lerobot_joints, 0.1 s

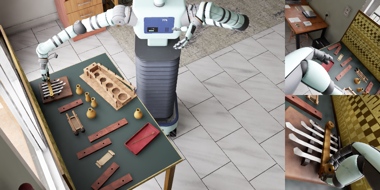R joints -13 66 21 42 125 -66 -49, 228 -761 67, 0 0 -100, 100 -8 0, 19, tips 13 24 104, 18 56 105, 3 54 105. L joints 96 69 -43 108 -97 83 -98, 424 61 585, -16 -86 -49, -91 -7 40, 81, tips 13 10 103, 18 -89 104, 3 -89 105. Torso joints 300. Base. Camera 1551 -83 1535, -62 -1 -78, -1 100 -1
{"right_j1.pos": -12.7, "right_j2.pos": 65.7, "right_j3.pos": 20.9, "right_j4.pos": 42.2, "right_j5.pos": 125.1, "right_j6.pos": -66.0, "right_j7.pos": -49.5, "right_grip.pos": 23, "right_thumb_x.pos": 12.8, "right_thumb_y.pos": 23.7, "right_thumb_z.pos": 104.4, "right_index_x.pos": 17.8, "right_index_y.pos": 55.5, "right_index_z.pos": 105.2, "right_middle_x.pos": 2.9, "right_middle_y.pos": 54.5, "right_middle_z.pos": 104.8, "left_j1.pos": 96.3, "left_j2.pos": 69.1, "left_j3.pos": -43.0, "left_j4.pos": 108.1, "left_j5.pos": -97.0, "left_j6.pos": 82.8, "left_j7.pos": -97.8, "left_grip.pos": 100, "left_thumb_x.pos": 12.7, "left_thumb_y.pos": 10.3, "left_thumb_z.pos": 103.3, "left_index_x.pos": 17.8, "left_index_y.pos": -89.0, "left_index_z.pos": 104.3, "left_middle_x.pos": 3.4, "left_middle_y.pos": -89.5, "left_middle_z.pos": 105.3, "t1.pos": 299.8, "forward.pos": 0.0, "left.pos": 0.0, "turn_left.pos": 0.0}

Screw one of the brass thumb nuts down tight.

{"right_j1.pos": -19.7, "right_j2.pos": 66.6, "right_j3.pos": 19.1, "right_j4.pos": 51.8, "right_j5.pos": 119.4, "right_j6.pos": -53.5, "right_j7.pos": -36.4, "right_grip.pos": 5, "right_thumb_x.pos": 15.3, "right_thumb_y.pos": 48.5, "right_thumb_z.pos": 95.3, "right_index_x.pos": 16.9, "right_index_y.pos": 40.4, "right_index_z.pos": 100.3, "right_middle_x.pos": 3.4, "right_middle_y.pos": 46.6, "right_middle_z.pos": 101.8, "left_j1.pos": 96.3, "left_j2.pos": 69.2, "left_j3.pos": -43.0, "left_j4.pos": 108.2, "left_j5.pos": -97.0, "left_j6.pos": 82.8, "left_j7.pos": -97.8, "left_grip.pos": 100, "left_thumb_x.pos": 12.7, "left_thumb_y.pos": 10.2, "left_thumb_z.pos": 103.3, "left_index_x.pos": 17.8, "left_index_y.pos": -89.0, "left_index_z.pos": 104.3, "left_middle_x.pos": 3.4, "left_middle_y.pos": -89.4, "left_middle_z.pos": 105.3, "t1.pos": 299.8, "forward.pos": 0.0, "left.pos": -0.1, "turn_left.pos": 0.0}
